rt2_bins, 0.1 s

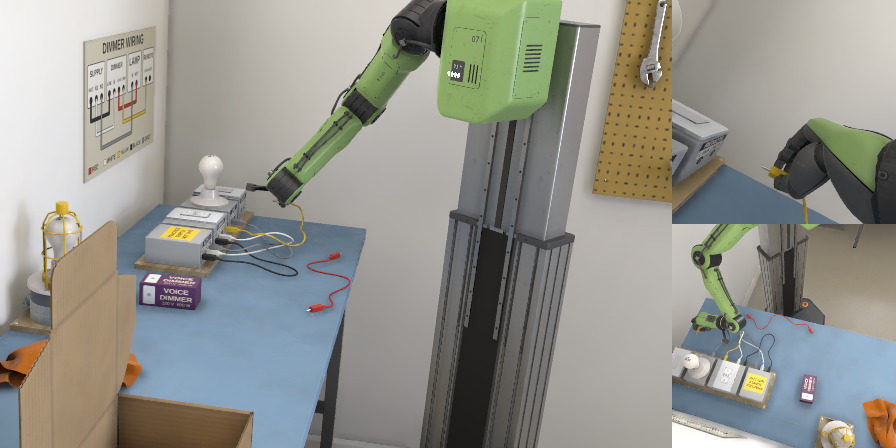R 29 -596 80, -40 -45 -80, -66 -46 60, 6, tips 14 35 124, 23 56 126, 6 57 125, -10 43 56. Base. Camera 1501 1006 701, -69 -66 -30, -71 70 9

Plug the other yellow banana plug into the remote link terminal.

0 128 127 127 128 129 127 255 128 128 128 128 128 128 128 128 128 128 128 128 128 128 128
